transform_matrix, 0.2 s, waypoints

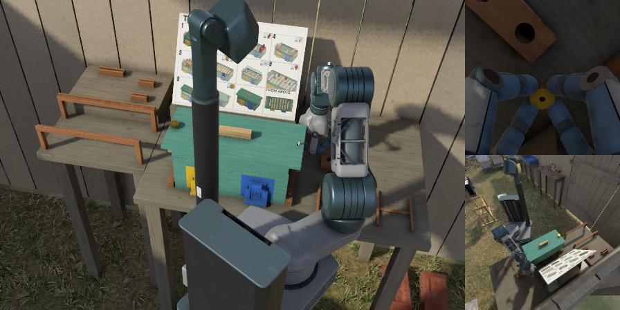R 509 225 48, 0 0 -100, -50 86 0, 22, tips 0 -20 156, 20 0 157, 0 21 157, -21 0 156. Base. Camera -606 -364 1223, 54 46 -70, 66 -75 2
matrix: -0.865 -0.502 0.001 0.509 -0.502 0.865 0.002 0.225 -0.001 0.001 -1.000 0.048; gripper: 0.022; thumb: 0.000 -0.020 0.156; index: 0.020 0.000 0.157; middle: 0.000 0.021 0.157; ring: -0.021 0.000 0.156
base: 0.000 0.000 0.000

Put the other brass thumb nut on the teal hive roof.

matrix: -0.842 -0.539 0.000 0.506 -0.539 0.842 0.002 0.223 -0.001 0.001 -1.000 0.079; gripper: 0.007; thumb: 0.000 -0.010 0.152; index: 0.004 0.000 0.149; middle: 0.000 0.004 0.149; ring: -0.005 0.000 0.149
